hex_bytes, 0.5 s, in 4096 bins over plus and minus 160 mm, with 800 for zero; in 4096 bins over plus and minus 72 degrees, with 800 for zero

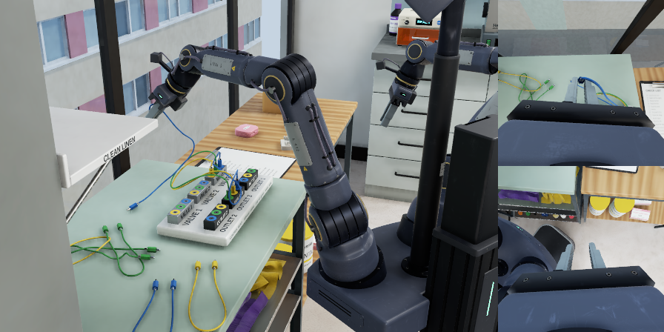R 403 576 1654, -37 93 6, 17 0 99, 30. L -265 506 1496, -60 75 28, 44 2 90, 12. Base. Camera 788, 0 40 92, 100 1 0

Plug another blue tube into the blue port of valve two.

7FD803800800800800B962D1B9792878076789DFFA800800800
